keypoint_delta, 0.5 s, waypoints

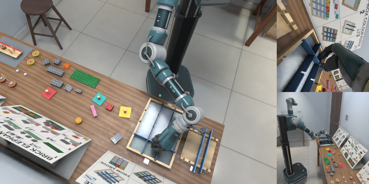R 108 845 193, -55 82 19, -35 -1 -94, 15, tips 15 32 125, 24 62 125, 6 62 125, -10 40 66, -21 39 59. Base. Camera 901, 3 89 46, 100 -3 0

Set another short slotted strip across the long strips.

R561478522481499460504499447t500500500i500501500m500500500r500500500l500501499
